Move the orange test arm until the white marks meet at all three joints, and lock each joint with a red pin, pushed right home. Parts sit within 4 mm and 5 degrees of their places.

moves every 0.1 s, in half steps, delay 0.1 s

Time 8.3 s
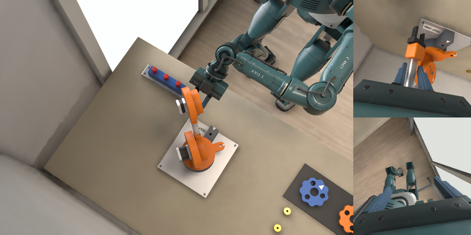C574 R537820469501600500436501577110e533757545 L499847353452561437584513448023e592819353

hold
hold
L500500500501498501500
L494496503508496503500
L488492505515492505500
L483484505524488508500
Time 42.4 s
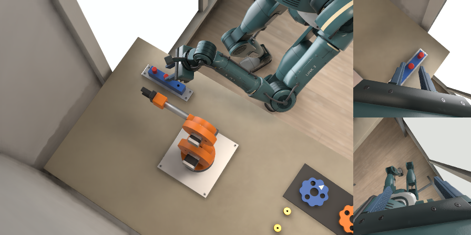C574 R528820481501600500447501585110e534757556 L477862392442582502503500600036e571853367

hold
hold
hold
L496520498
L492540500
L487542501
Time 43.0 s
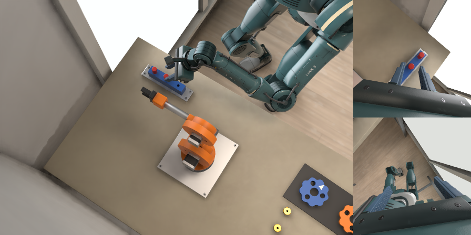C574 R528820481501600500447501585110e534757556 L477864391442581502503500600036e572854367

L487532501
L492518500
hold
hold
L500500500500500500464
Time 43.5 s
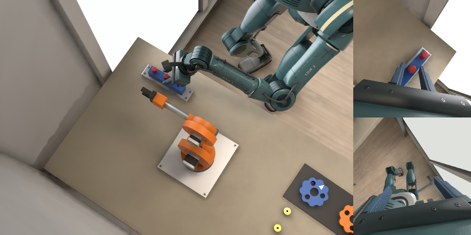C574 R528820481501600500447501585110e534757556 L475871391442582502503500600036e572856368

hold
hold
hold
hold
hold
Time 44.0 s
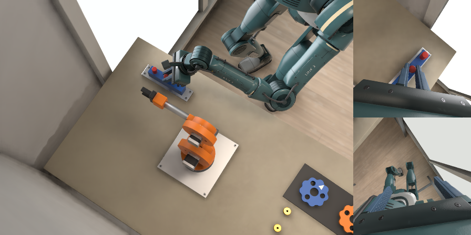C574 R528820481501600500447501585110e534757556 L475871391442582502503500600017e572856369

L500496500
L500484500
L500466500
L500450500
L501440499497502500500
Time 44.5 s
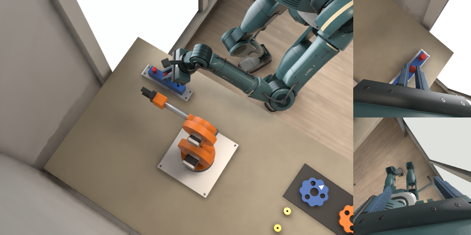C574 R528820481501600500447501585110e534757556 L475866391442581502503500600017e571855368

L509448489487504504500
L518462478479508506500
L525480471471510507500
L528492468467510509500e531492466
L528500468466512507500
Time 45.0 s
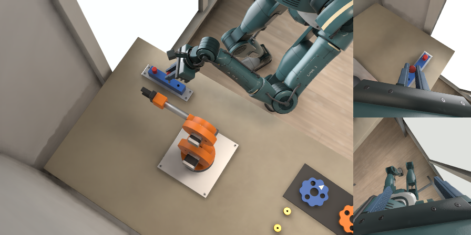C574 R528820481501600500447501585110e534757556 L479856387438578491509518598017e571850364

L528500468466512507500
L528500468466512507500
L527498467467510509500
L527496467467510509500
L527498467466512507500
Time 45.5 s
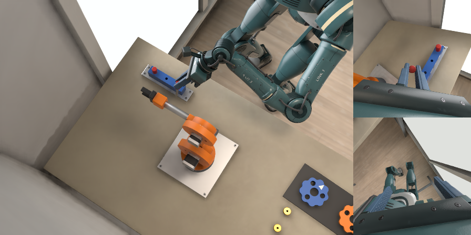C574 R528820481501600500447501585110e534757556 L487855378431567474516549586017e581849356

L527498467464512509500
L527498467466510510500
L525496468467510509500
L525496468466512507500
L525496468466512507500
